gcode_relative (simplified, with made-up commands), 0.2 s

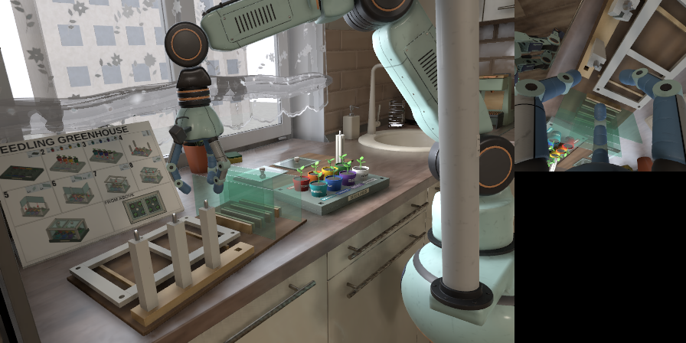R 314 427 192, 0 -1 -100, 99 11 0, 55, tips 0 -35 147, 31 18 147, -31 18 147. Base. Camera -236 773 397, 72 -63 -28, -67 -74 -7

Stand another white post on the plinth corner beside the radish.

G91 G1 X-3.9 Y13.7 Z-3.1 A0.1 B0.2 C1.6 S54.9
